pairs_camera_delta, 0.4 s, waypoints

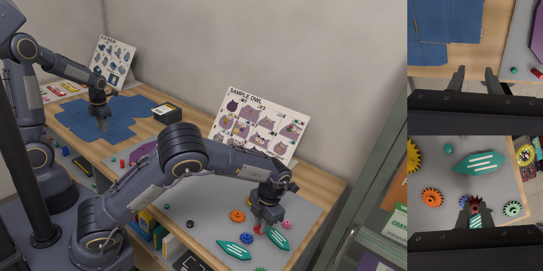R 180 288 875, -6 84 55, 45 51 -73, 18. L -460 -36 1255, -7 83 55, 74 41 -53, 38. Base. Camera 799, 7 -83 -55

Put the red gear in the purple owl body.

R: position x=-88 y=-73 z=+99 rotation rx=+0.1 ry=+1.8 rz=+1.2 grip=-18 | L: rotation rx=-0.1 ry=+0.0 rz=-0.1 | base forward=+0 left=+0 turn_left=+0.0
